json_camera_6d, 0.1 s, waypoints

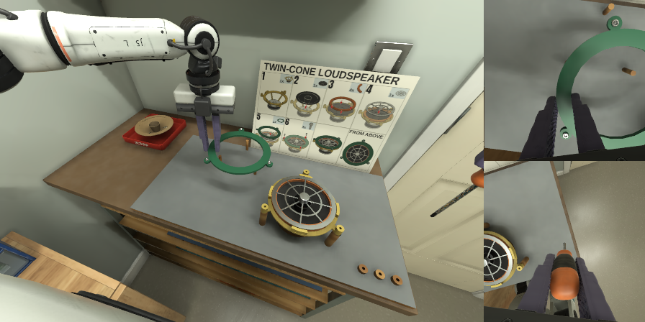R 367 4 256, 0 71 71, 72 48 -49, 29. L -85 -43 522, -2 70 71, 100 6 -2, 21. Base. Head 15 45. Camera 477, 0 -71 -71
{"right": {"position": [0.367, 0.004, 0.256], "rotation": [0.690, -0.514, 0.510, 0.724, 0.485, -0.491], "gripper": 0.029}, "left": {"position": [-0.085, -0.043, 0.522], "rotation": [0.059, -0.709, 0.702, 0.998, 0.059, -0.025], "gripper": 0.021}, "base": [0.000, 0.000, 0.000], "head": [0.263, 0.785]}

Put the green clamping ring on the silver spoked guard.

{"right": {"position": [0.366, 0.004, 0.256], "rotation": [0.690, -0.514, 0.510, 0.724, 0.485, -0.490], "gripper": 0.020}, "left": {"position": [-0.060, -0.033, 0.505], "rotation": [0.094, -0.702, 0.706, 0.995, 0.081, -0.052], "gripper": 0.009}, "base": [0.000, 0.000, 0.000], "head": [0.258, 0.784]}
